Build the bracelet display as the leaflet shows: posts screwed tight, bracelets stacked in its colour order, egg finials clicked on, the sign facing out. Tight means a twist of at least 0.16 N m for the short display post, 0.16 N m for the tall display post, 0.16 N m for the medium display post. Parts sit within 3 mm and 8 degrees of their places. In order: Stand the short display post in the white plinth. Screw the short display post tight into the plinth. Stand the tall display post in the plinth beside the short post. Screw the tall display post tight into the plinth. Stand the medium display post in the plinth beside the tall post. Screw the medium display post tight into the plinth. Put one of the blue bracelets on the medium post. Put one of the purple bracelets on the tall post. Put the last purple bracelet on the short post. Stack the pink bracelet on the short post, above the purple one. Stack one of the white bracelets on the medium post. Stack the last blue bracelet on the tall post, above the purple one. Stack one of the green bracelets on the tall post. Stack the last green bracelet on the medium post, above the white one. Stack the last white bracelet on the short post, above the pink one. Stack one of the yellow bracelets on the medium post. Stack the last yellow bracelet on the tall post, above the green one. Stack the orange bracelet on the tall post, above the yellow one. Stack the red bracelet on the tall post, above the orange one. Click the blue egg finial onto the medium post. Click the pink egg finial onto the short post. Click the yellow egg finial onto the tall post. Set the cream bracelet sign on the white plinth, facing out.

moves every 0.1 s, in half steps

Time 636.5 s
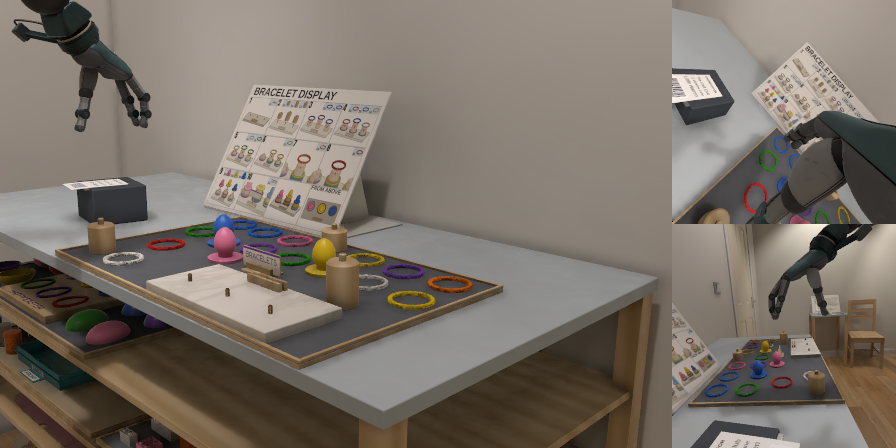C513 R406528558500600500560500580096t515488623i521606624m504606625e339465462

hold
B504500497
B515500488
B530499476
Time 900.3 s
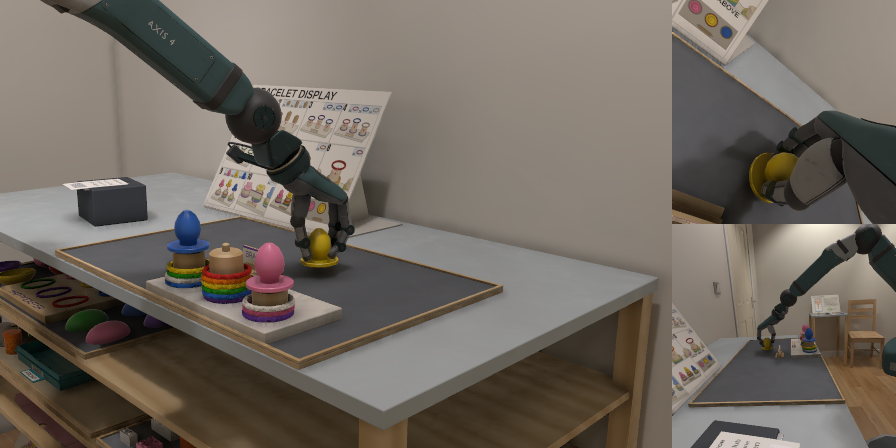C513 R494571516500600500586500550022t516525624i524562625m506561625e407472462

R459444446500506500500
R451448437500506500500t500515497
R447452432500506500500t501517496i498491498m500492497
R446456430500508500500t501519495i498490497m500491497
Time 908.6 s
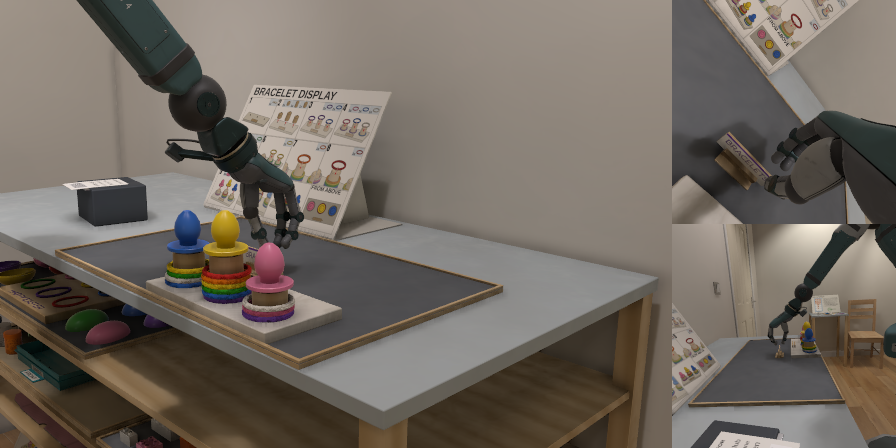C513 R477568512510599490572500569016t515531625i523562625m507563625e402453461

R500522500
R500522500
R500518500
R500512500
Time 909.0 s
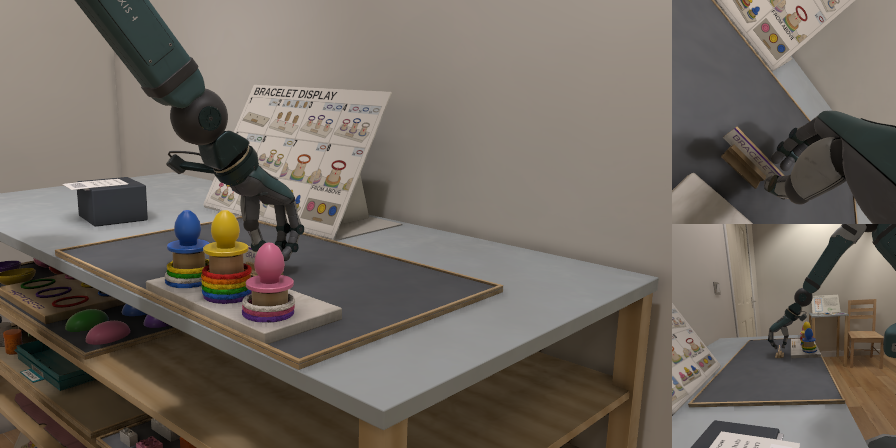C513 R477573512509599490573500569016t515531625i523562625m507563625e404455463

hold
hold
Rt500506500i500496500m500495500
hold
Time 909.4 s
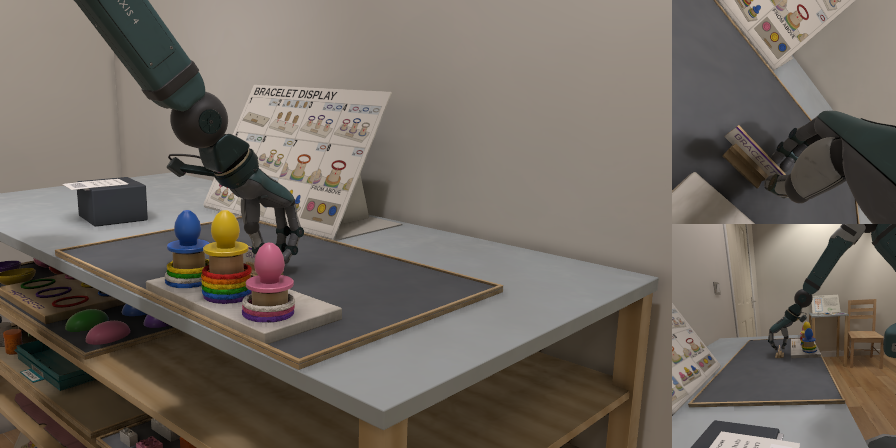C513 R477574513509599490573500569012t515534625i523560625m507561625e404456463

Rt500506500i500496500m500495500
Rt500506500i500496500m500495500
Rt500505500i500496500m500495500
Rt500505500i500495500m500495500
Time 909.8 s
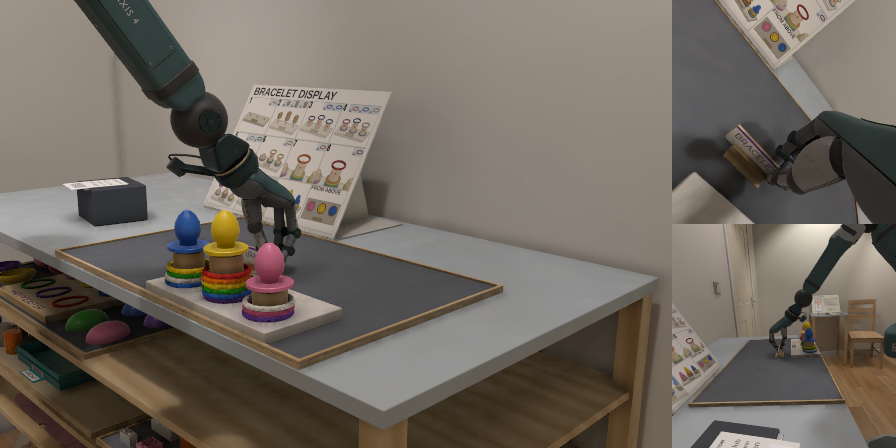C513 R477573513509599490573500569001t515539625i524556625m507555626e404455463

Rt500502499i500495500m500499500
Rt500505498i500499499m499498499
Rt500510497i499498499m499496498
Rt501515495i499496498m499494497
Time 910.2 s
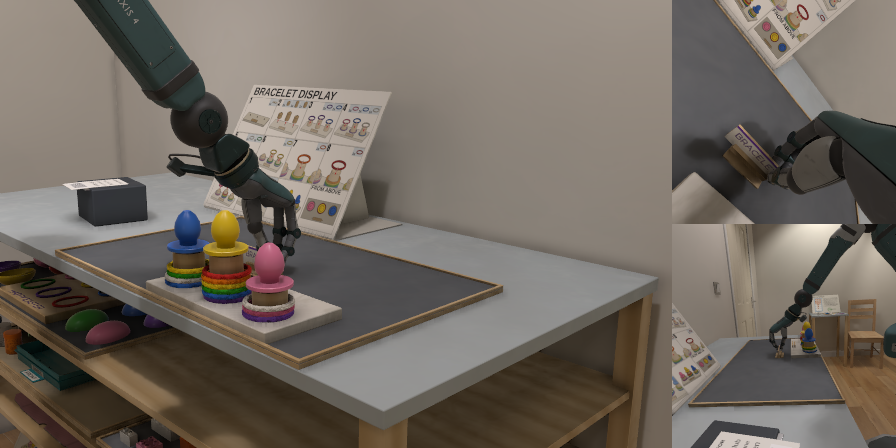C513 R477573513509599490573500569000t515541625i524555626m506555626e404455463

Rt501515495i499494498m500493497
Rm500492496
R500498500i498493497
R500490500
R500480500
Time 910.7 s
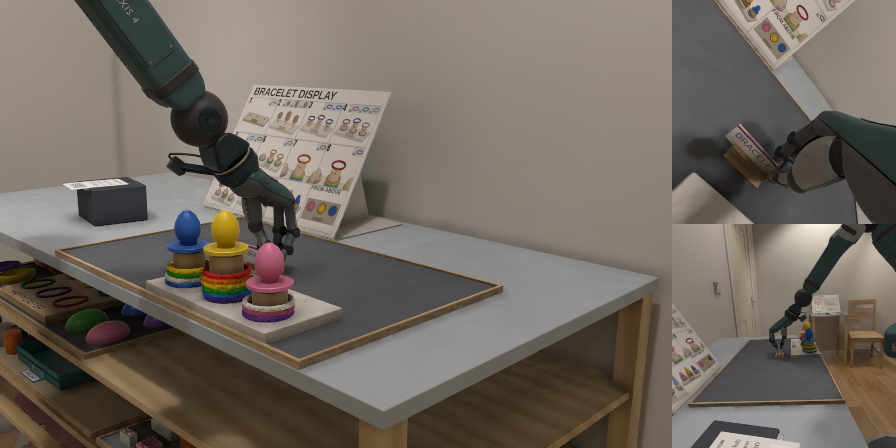C513 R477573513509599490573500569000t515541625i524554625m507554625e404455462

R500472502
R500468502
R502474500503506504500
R504484497504512510500
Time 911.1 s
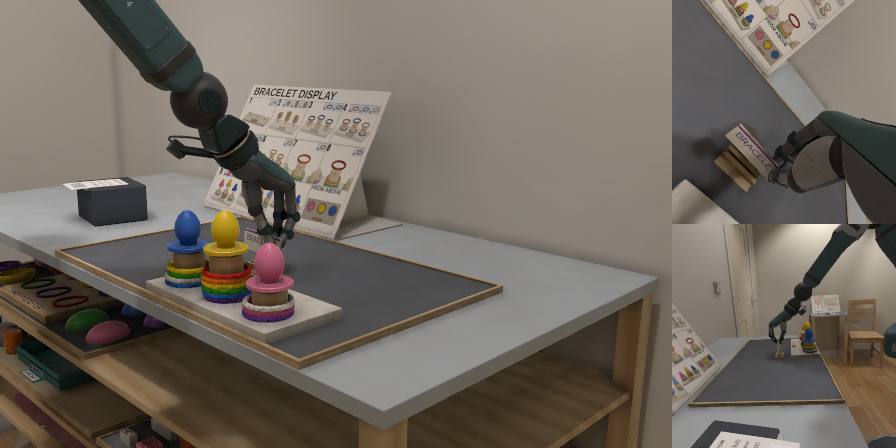C513 R477567513508599491574501567000t515541625i523554625m507554625e401453461

R506488497504518514500
R506488497507522517500
R506488497507526519500
R505490495507528519500
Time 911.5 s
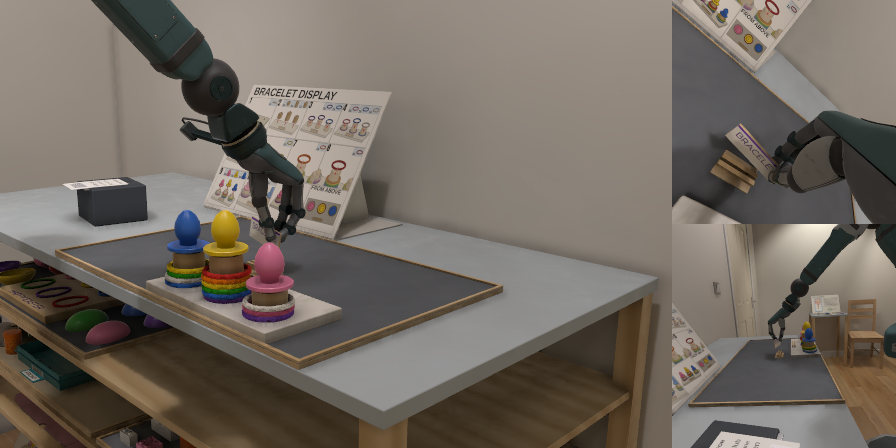C513 R478564512494600495583508555000t515541625i523554625m507554625e401453460

R505490495505530519500
R505490495505530521500
R505490493505530519500
R505492493505530519500
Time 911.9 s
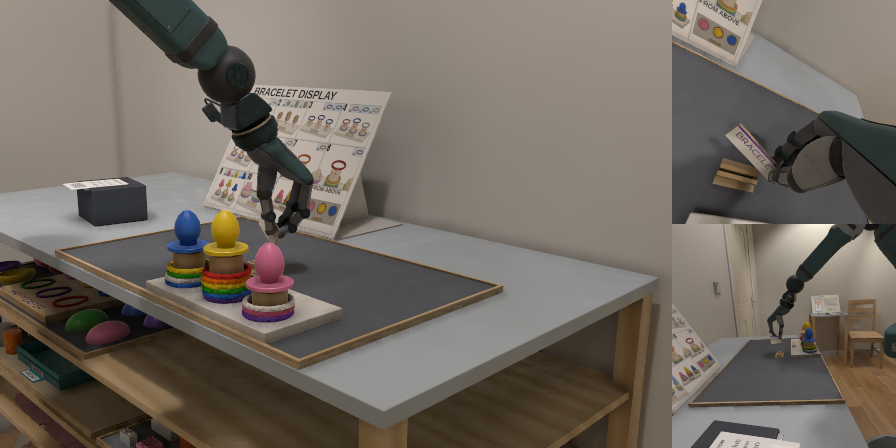C513 R478562512479598502592519536000t515541625i523554625m507554625e403454460

R505492493503530520500
R505492493503530518500
R503492493503532518500
R503494493503532518500
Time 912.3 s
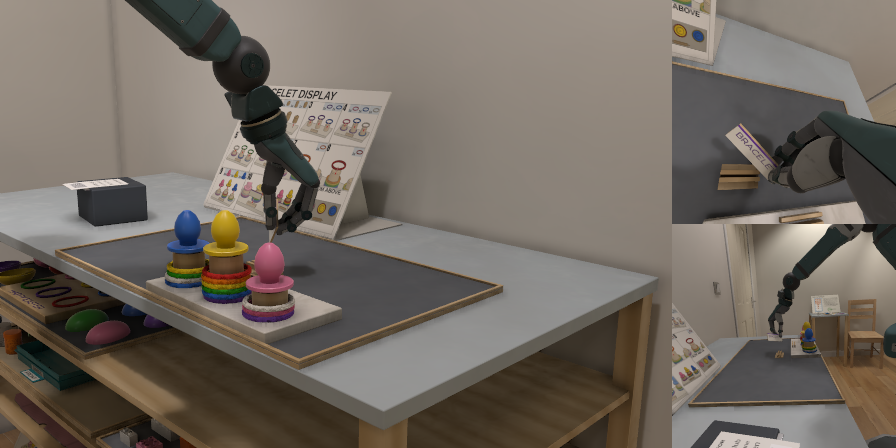C513 R478560511467594511594531514000t515541625i523554625m507554625e405455460

R503494493501532518500
R503496491501532518500
R503494491501532516500
R503494493501532516500
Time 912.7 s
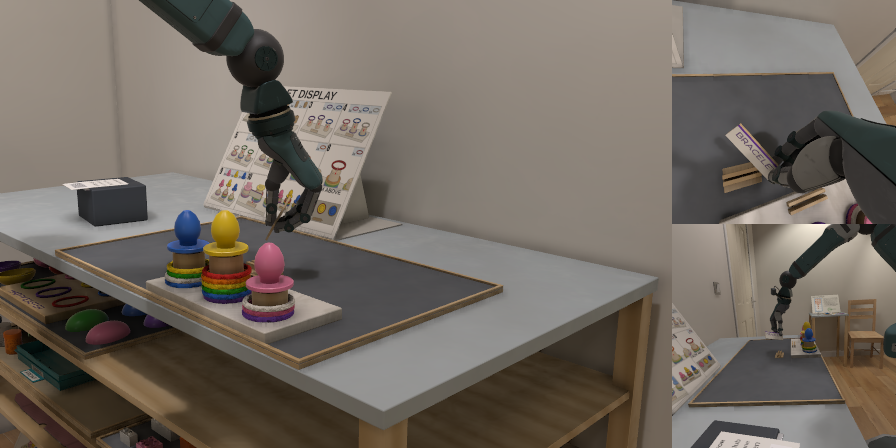C513 R479559510459589521590543492000t515541625i523554625m507554625e407456460

R501496494499532516500
R501496492499534516500
R501496492498534514500
R501496492496532515500
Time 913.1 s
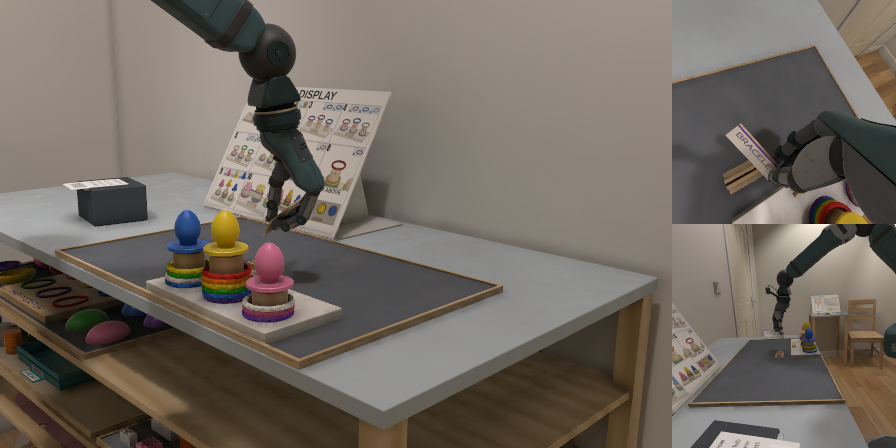C513 R479558509455584531579553470000t515541625i523554625m507554625e409457460

R499498492496532515500t502514495
R499498492494534515500
R499498492494534515500
R499496492494532513500
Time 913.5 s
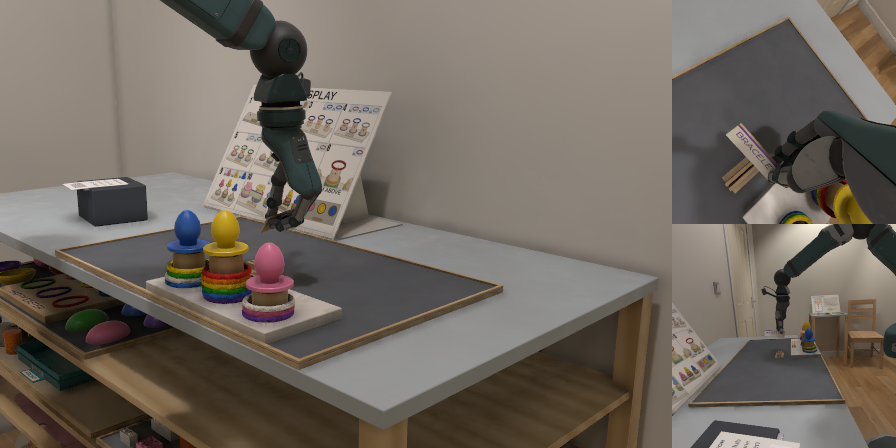C513 R478557507455580539562560449000t516541625i523555625m507554625e411459461

R497498492494532513500
R497498492492532513500
R499500492492532511500
R499498492490534512500
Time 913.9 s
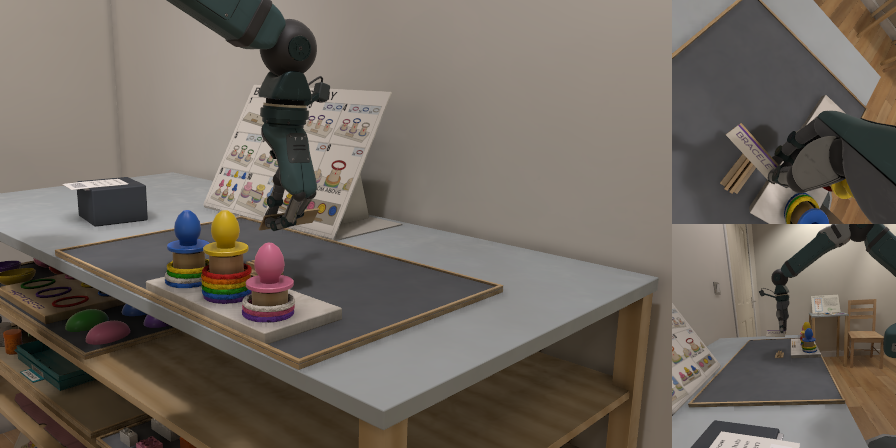C513 R478557506458579545542561433000t516541625i523555625m507554625e413461462

R497498492490534512500
R497500492488532512500
R495500493488532512500
R497498492487532510500
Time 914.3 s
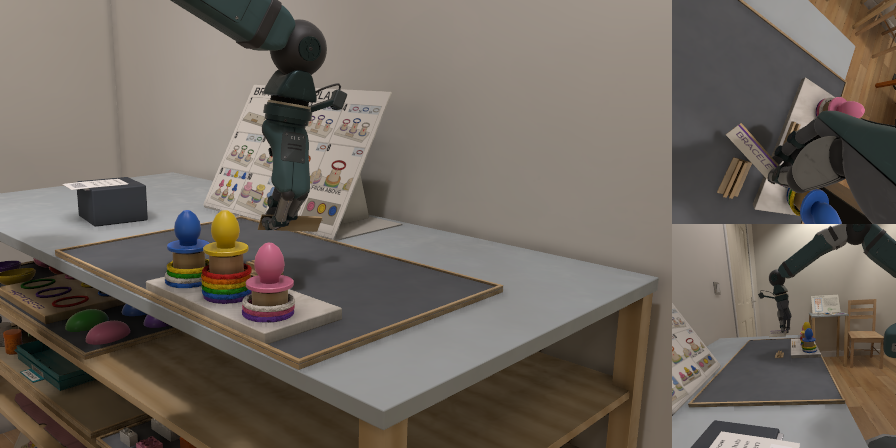C513 R478557504464579549518557420000t516541625i523555625m507554625e415463463

R495500493485532510500
R495502493485532510500
R495502495485530508500
R495500493483530509500
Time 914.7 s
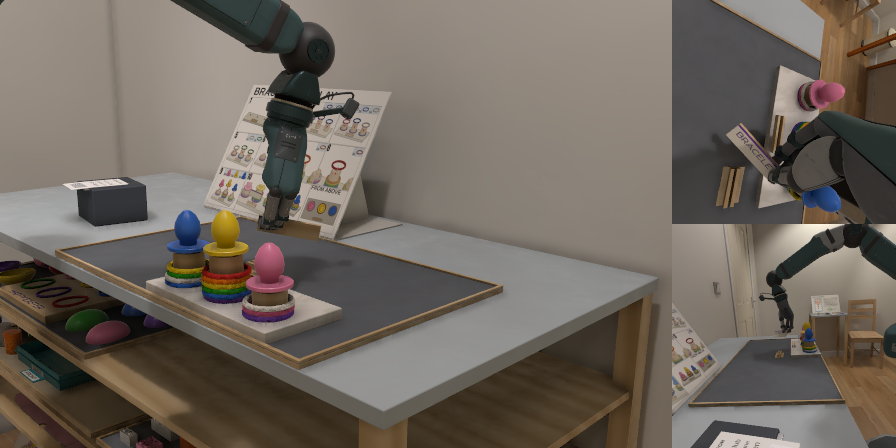C513 R477557503470583548494548413000t516541625i523555625m507554625e417466464

R495502493481530509500
R497502492481530509500
R495502493481530507500
R495502493481530507500
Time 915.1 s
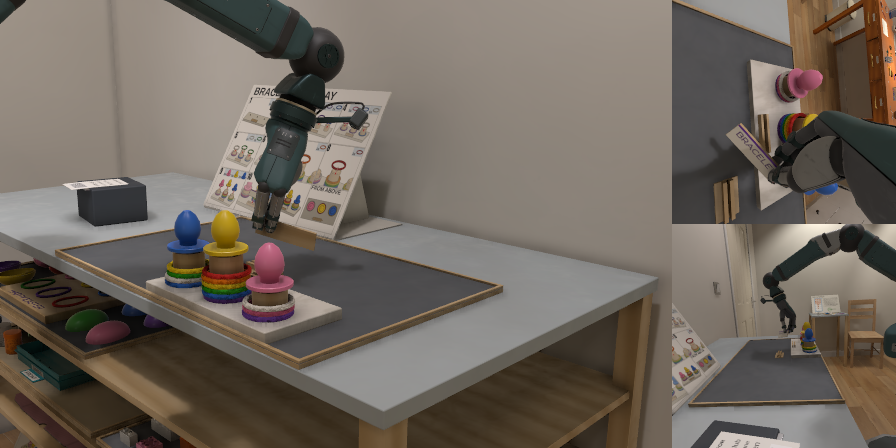C513 R476557501475587542471535411000t516541625i523555625m507554625e420469466

R495504493479528507500
R495506493479528507500
R495506493477528506500
R495504493477528506500
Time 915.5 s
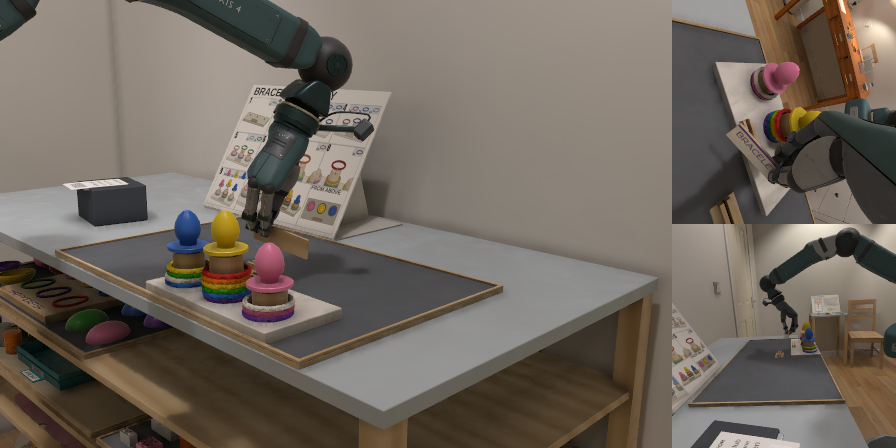C513 R475558499479592533450519415000t516541625i523555625m507554625e423473468

R493506493477526506500
R495508493476526504500
R495508493476524504500
R495508495478520503500
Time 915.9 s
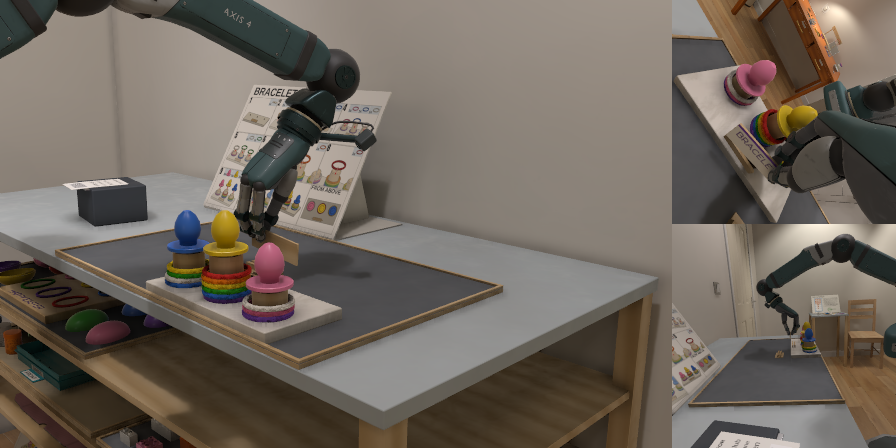C513 R474560497482596520434503425000t516541625i523555625m507554625e426478470

R495508497482516503500
R497506496488510502500
R500504498494506501500
R500502498
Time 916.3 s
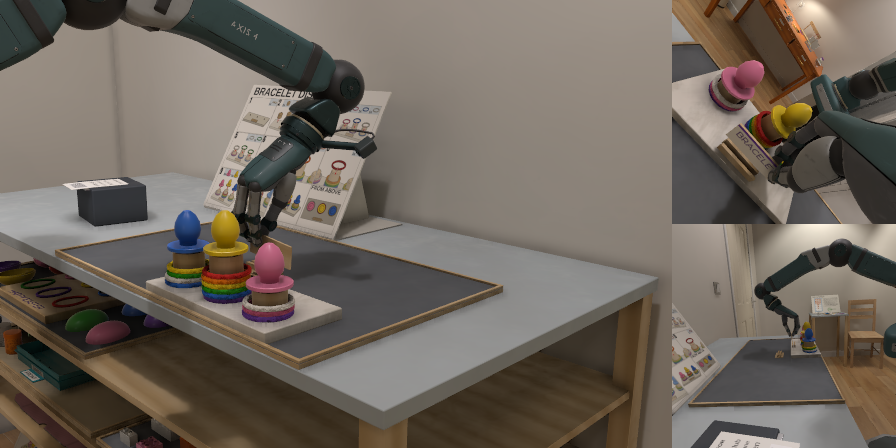C513 R473561496482598512428495431000t516541625i523555625m507554625e427481471

hold
hold
R499512494499498508500t502512496i499495498m498493497
R498524490498496514500t501510496i500496498m498494497
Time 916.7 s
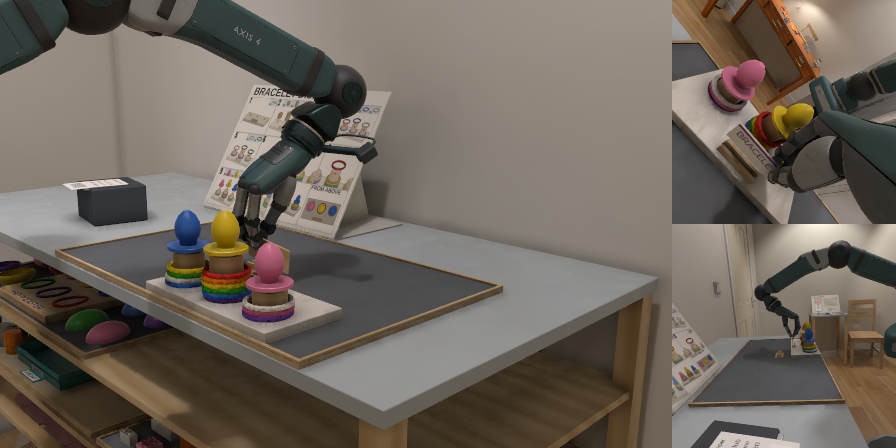C513 R473563495478597511429491430000t516541625i524555625m506554625e428483472

R499524494t501509497i500497499m499495498
R498516498t501507497m500496498
R498512500500500500500t501507498
R500514500t501506498m500497498
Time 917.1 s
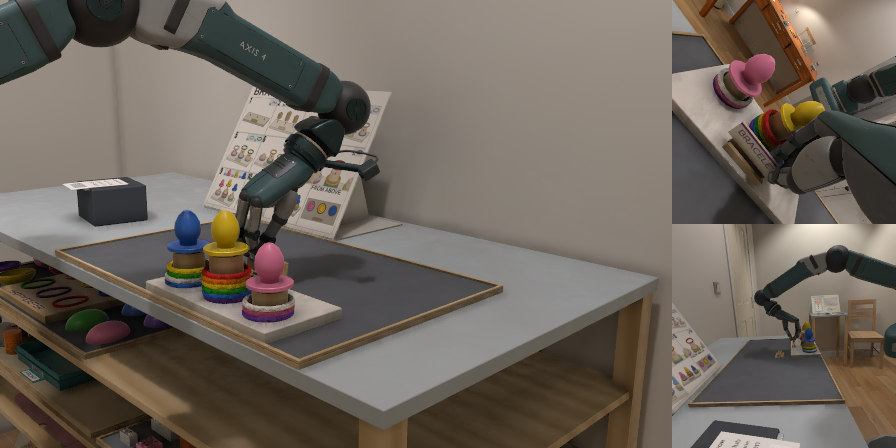C513 R473567494475596511429489430000t516540625i524555625m506554625e430486472

R502514500i499497499
R500512500m500497499
R498514500t500506498
R496516503
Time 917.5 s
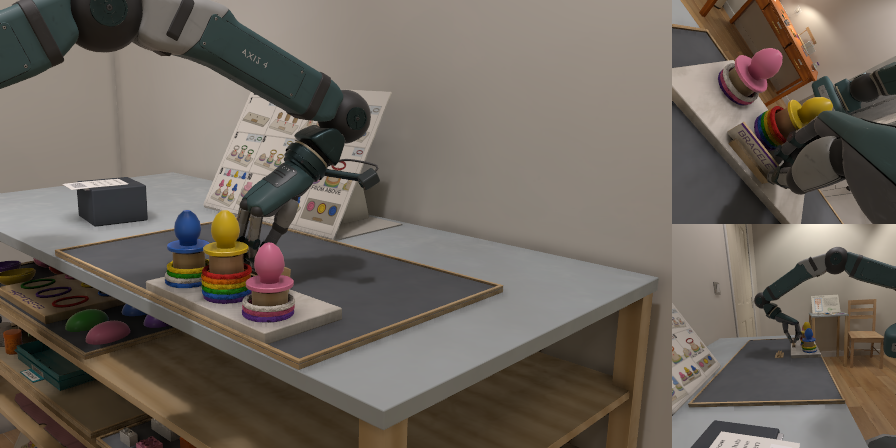C513 R473570495475596510430489430000t516540625i524555625m507554626e431488472

R498510502
R498504502500500500500
R500502500t500505499
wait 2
R500500500
R498498502
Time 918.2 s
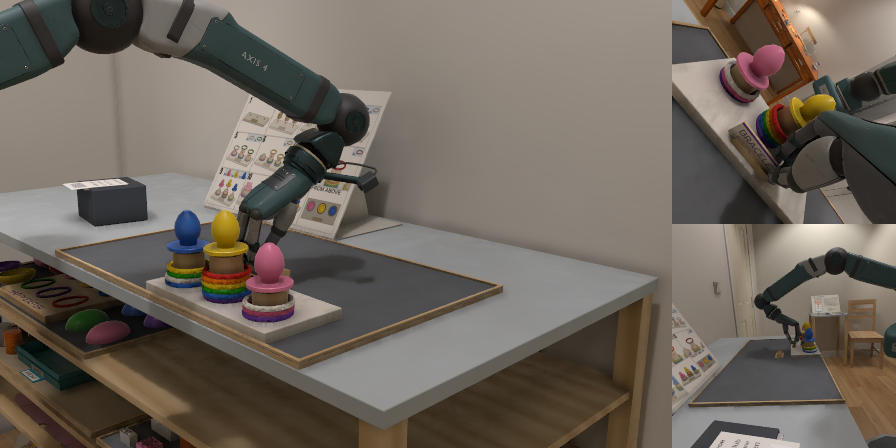C513 R472571495475596510430489430000t516540625i524555625m507554626e431488473

hold
hold
R500502500
hold
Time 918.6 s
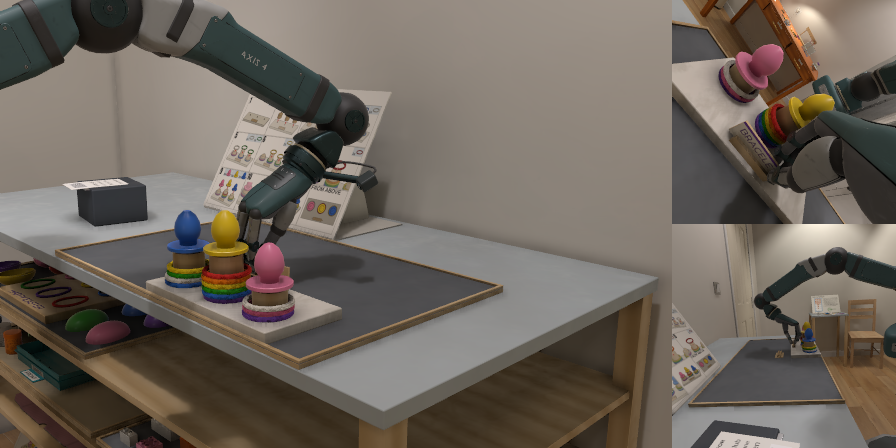C513 R472571495475596510430489430000t516540625i524555625m507554626e431488473

R500502500
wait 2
Rt500503499i500499500m500498499
Rt500499500i500499500m500499500
Rt500498500i500502500m500502500
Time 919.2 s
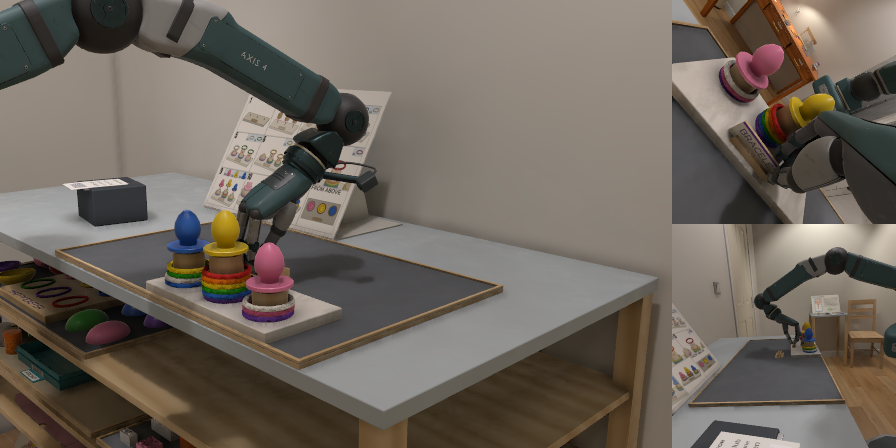C513 R472571495475596510430489430000t516540625i524555626m507555626e431488473

Rt500496500i500504500m500505500
Rt500492500i500508500m500508500
Rt500494500m500506500
Ri500502500m500502500
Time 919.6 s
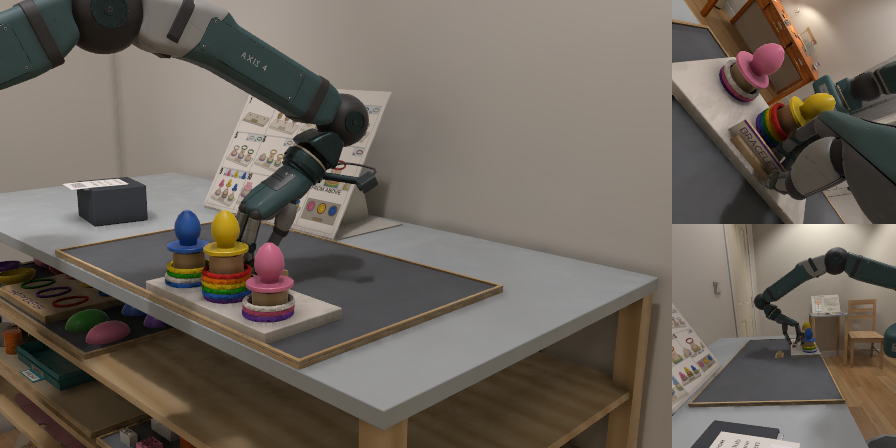C513 R472571495475596510430489430014t516533625i524562626m507562626e431488473

Rt500499499
R500492500
R500478500
R500452502502500498500t499489500i500510500m499511499
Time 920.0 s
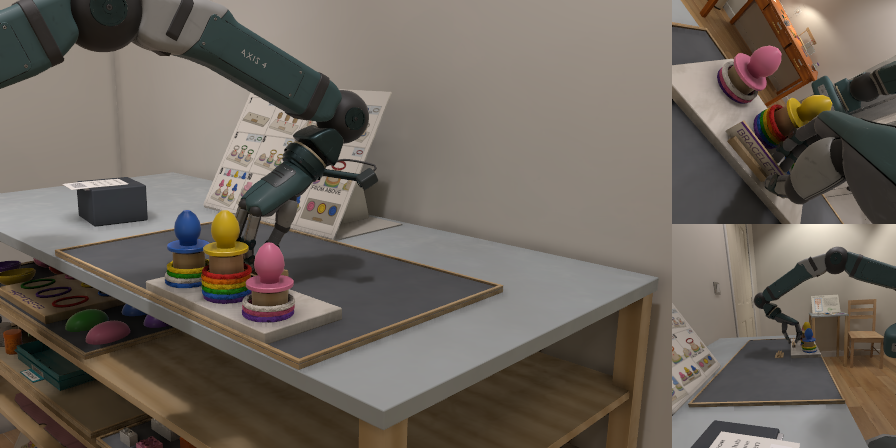C513 R472569495475596510430489430014t516532624i524561625m507561626e430487473

R505424507503498495500t499488500i500511500
R507404509505498491500i500510500m500510500
R507400507508500487500t500484500i500516500m500516500
R505410503508500487500t500486500i500514500m500514500
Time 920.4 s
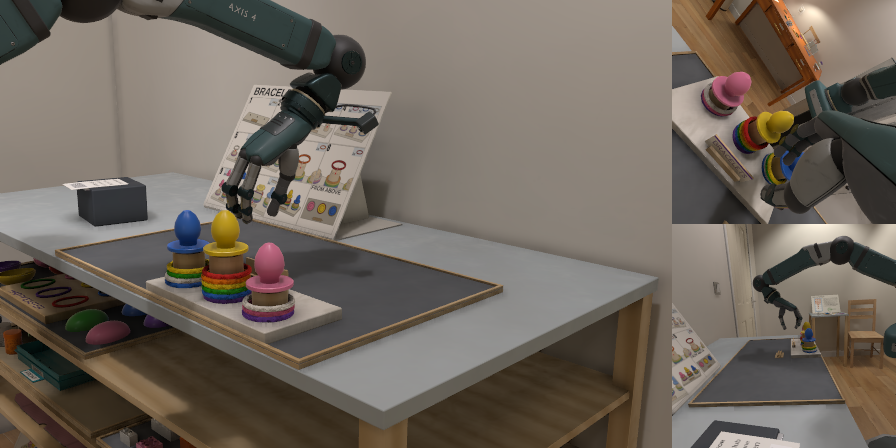C513 R474550497482597514430497429041t515519624i524575626m506575625e425478470

R502430502508500487500
R500458500505500491500
hold
hold
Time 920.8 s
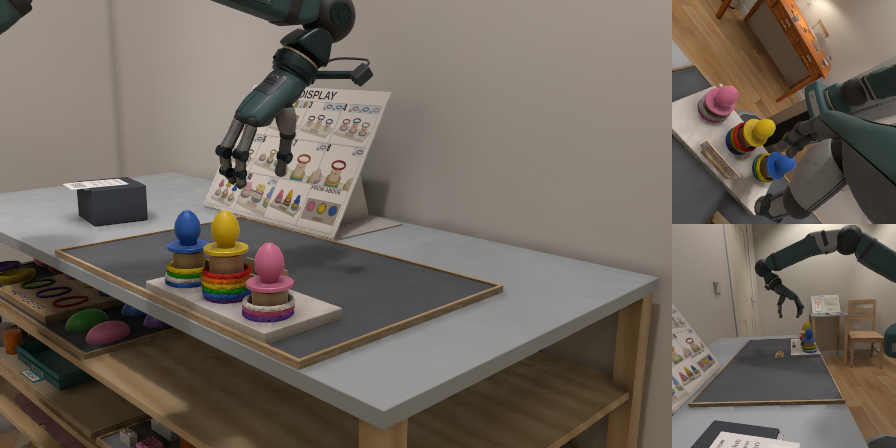C513 R474540497488598517430504429062t515508624i524585626m506585625e421471468

R502500500500500500500
hold
hold
hold
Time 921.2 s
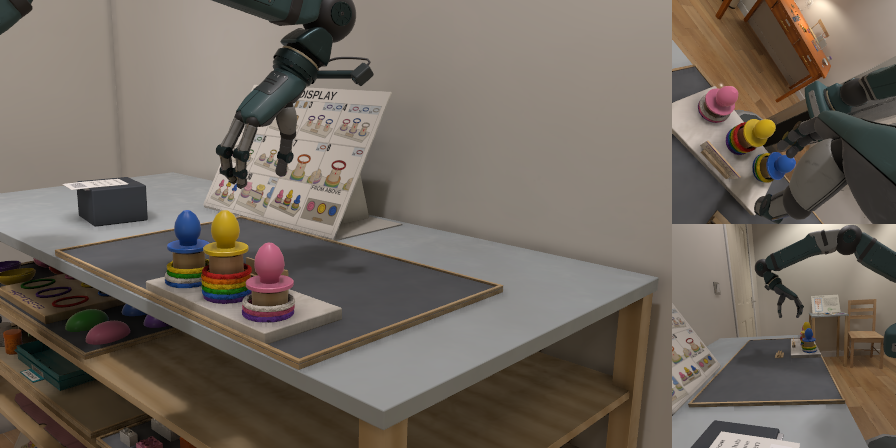C513 R474539497488598518430504429062t515508624i524585626m506586625e421471468

hold
hold
hold
hold
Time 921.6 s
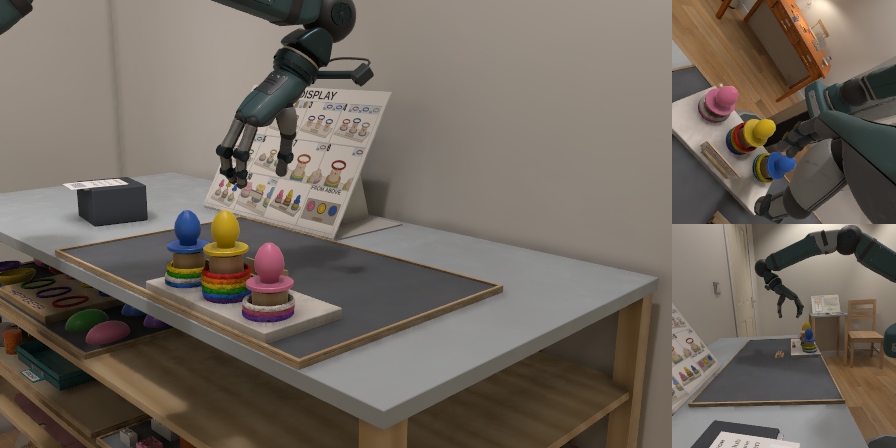C513 R474540497488598517430504429062t515508624i524585626m506586625e421471468

hold
hold
hold
hold
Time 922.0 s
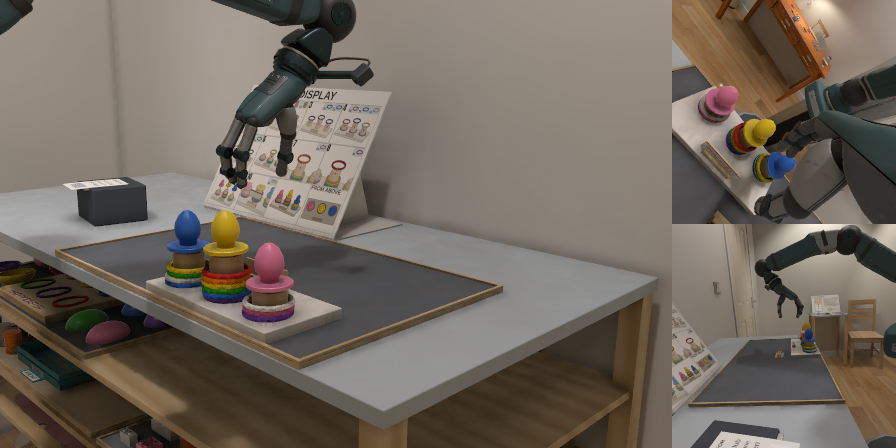C513 R474540497488598517430504429062t515508624i524585626m506586625e421471468

done
